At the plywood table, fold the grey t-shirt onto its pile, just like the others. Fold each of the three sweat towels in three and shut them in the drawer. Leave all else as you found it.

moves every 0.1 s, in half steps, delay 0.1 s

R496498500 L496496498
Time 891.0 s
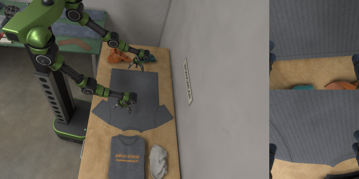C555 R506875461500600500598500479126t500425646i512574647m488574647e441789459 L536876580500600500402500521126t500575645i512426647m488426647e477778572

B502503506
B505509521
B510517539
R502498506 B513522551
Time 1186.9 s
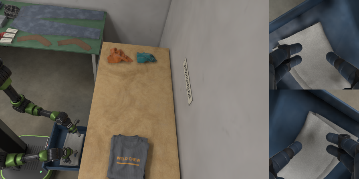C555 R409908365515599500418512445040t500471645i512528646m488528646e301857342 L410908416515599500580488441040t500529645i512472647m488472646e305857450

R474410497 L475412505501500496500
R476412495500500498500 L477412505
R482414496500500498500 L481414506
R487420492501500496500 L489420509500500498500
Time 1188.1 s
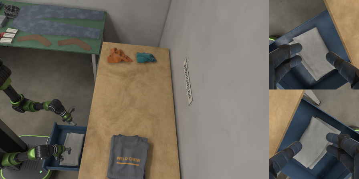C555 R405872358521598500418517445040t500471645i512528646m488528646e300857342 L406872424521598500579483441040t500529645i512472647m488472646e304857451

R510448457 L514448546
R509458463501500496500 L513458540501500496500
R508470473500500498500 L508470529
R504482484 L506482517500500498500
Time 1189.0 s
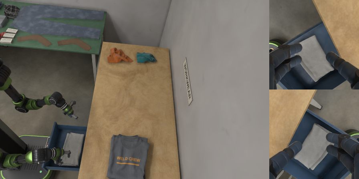C555 R407863350524597500419520445040t500471645i512528646m488528646e306857341 L409862432524597500578480441040t500529645i512472647m488472646e309857451

R498494500 L498494500
R498482500e498484500 L498482500e500484500
R498464500e498466500 L498464500e500464500
R498444500e500448500 L498444500e502448500
R496432499e504442501 L498432502e506442499
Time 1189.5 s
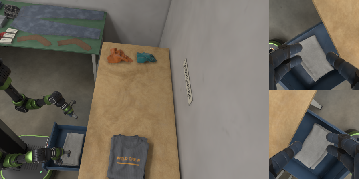C555 R407860350524597500419520445040t500471645i512528646m488528646e306855341 L410860432524597500578480441040t500529645i512472647m488472646e309855451

R496430501e506442501 L498430502e506442499
R498436500e504442501 L498436500e504442499
R500444500e500442500 L498444500e500442500
R500454500e494442501 L498454500e494442501
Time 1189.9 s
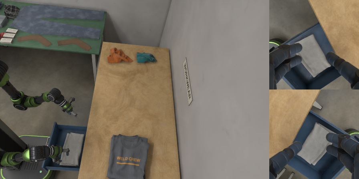C555 R407850350524597500419520445040t500471645i512528646m488528646e307845341 L409849432524597500578480441040t500529645i512472647m488472646e310845451

R498470500e492460501 Le494460501
hold
hold
L498496500
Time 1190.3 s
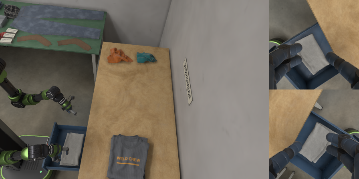C555 R407844350524597500419520445040t500471645i512528646m488528646e306838341 L409844432524597500578480441040t500529645i512472647m488472646e309838451

hold
hold
hold
B500502500
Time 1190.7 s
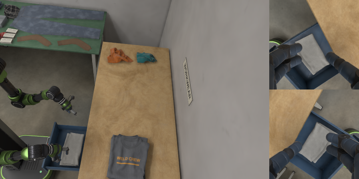C555 R407844350524597500419520445040t500471645i512528646m488528646e306838341 L409844432524597500578480441040t500529645i512472647m488472646e309838451

B501508500
B503518500
B505528500
B507538500
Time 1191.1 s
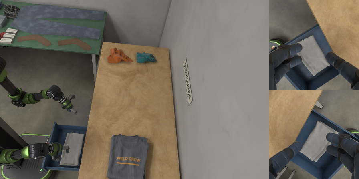C555 R408844353524597500419520445040t500471645i512528646m488528646e306838345 L410843436524597500578481440040t500529645i512472647m488472646e309838454

B508547501
B509554501
R497498504 B510560500
B511565500
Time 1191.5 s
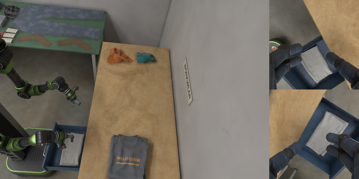C555 R412844375524597500419520445040t500471645i512528646m488528646e310838363 L414844457524597500578480441040t500529645i512472647m488472646e313838473

B511568500
B512569501
B512570501
B512569501
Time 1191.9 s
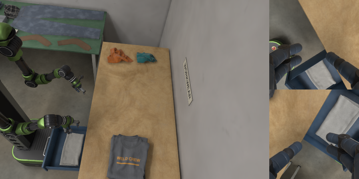C555 R418844403524597500419520445040t500471645i512528646m488528646e316838391 L420844486524597500578480441040t500529645i512472647m488472646e318838500

B511566500
B510561500
B509555500
B508547500
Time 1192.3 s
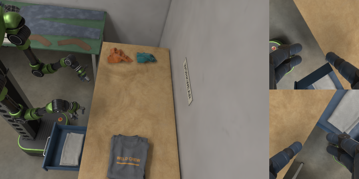C555 R423844431524597499419519444040t500471645i512528646m488528646e321838418 L425844513524597499578480441040t500529645i512472647m488472646e324838528

B507539500
B505530501
B504521501
B502510500
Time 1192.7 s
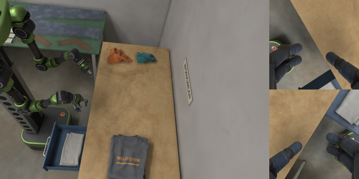C555 R427844446524597499419519444040t500471645i512528646m488528646e325838435 L428844528524597499578480441040t500529645i512472647m488472646e327838545

B503505499
B507505500
B514511500
B522516500
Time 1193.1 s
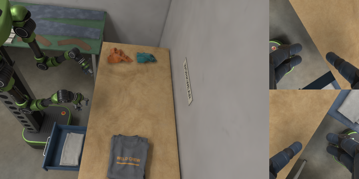C555 R428844448524597500419520444040t500471645i512528646m488528646e326838439 L430843530524597500578480441040t500529645i512472647m488472646e329838548

B529522500
B535527500
B540532500
B545535500
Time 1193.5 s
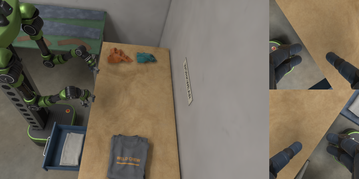C555 R441844458524597500419520444040t500471645i512528646m488528646e338838447 L443844540524597500578480441040t500529645i512472647m488472646e340838556

B549537500
B553540499
B556542499
B558544500
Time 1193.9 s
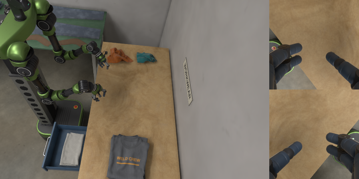C555 R463844473524597500419520445040t500471645i512528646m488528646e358838462 L464844555524597500578480441040t500529645i512472647m488472646e361838571

B558545500
B558545500
B557544500
B556542500
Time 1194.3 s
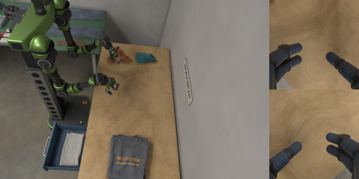C555 R488844491524597500419520445040t500471645i512528646m488528646e383838480 L490844573524597500578480441040t500529645i512472647m488472646e386838589

B553540500
B549537500
B544534500
B540531500
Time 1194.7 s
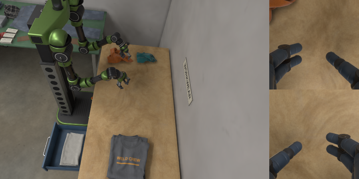C555 R510844507524597500419519445040t500471645i512528646m488528646e405838496 L512844589524597500578480441040t500529645i512472647m488472646e408838605

B534526500
B528521500
B521516500
B514511499
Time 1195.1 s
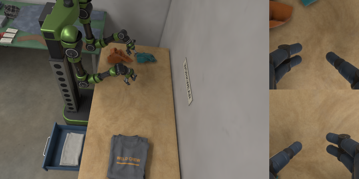C555 R524844517524597499419519444040t500471645i512528646m488528646e420838507 L525844599524597499578480441040t500529645i512472647m488472646e423838616

B507505499
hold
hold
hold
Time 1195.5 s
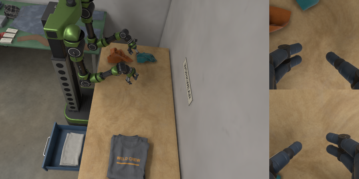C555 R526844518524597500419520445040t500471645i512528646m488528646e424838509 L528844601524597500578480441040t500529645i512472647m488472646e427838619

hold
hold
hold
hold
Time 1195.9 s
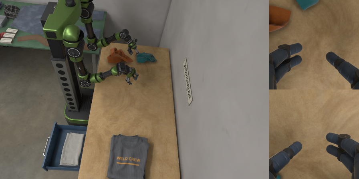C555 R526844518524597500419520445040t500471645i512528646m488528646e424838509 L528844600524597500578480441040t500529645i512472647m488472646e427838619

hold
R497498506t500498500i500502500m500502500 L496498503
R500498512500498500500 L495498509
R504500527498494502500 L491500521500502502500
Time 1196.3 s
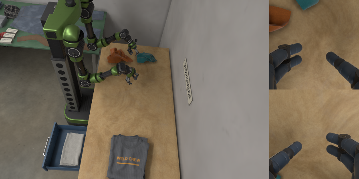C555 R526844518524597500419520445042t500470645i512529646m488529646e424838509 L528844601524597500578480441040t500529645i512472647m488472646e427838619

R505500541498490502500 L488500533499502504500
R506502557497488504500 L480500546499502506500
R508502572497486504500 L474502555499502506500
R509504582497484506500 L469504562497504506500
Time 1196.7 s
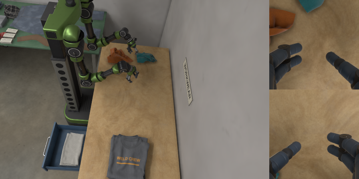C555 R527844525522597500422518440044t500469645i512530646m488530646e426838510 L526844606522598499578482440040t500529645i512472647m488472646e426838619

R508506588497482506500 L467506564497504506500
R508508590497482506500 L465506564497504506500
R506508592497480506500 L463508564499504506500
R506510592497480506500 L463510562499504506500
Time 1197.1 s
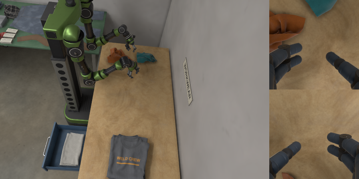C555 R529845539519598500427514433044t500469645i512530646m488530646e431837512 L521845616519598497577483439040t500529645i512472647m488472646e424838620

R504512589497482504500 L462512559497502506500
R504514589497482504500 L460512555497502506500
R502514589497482504500 L459512553497502504500
R502516589497482506500 L459512551497504504500
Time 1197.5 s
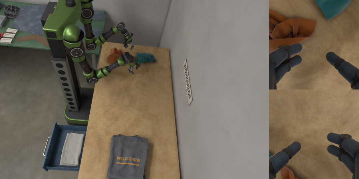C555 R530848554517599499434511425044t500469645i512530646m488530646e436836516 L515847626516599495577484438040t500529645i512472647m488472646e421838620

R502516587499482506500 L457514549
R500518587499482506500 L458516545498504502500
R501518585499482506500 L456516543498502502500
R499518585499484506500 L454516538498502502500
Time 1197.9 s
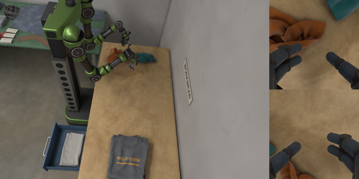C555 R530851568513599499442507419044t500469645i512530646m488530646e441834521 L508849634515599493575484436040t500529645i512472647m488472646e417838619

R499518585499484504500 L453516534498502502500
R499518585499484504500 L454518530498504502500
R499522585499484504500 L452520528496504501500
R497524584499484506500 L450522528
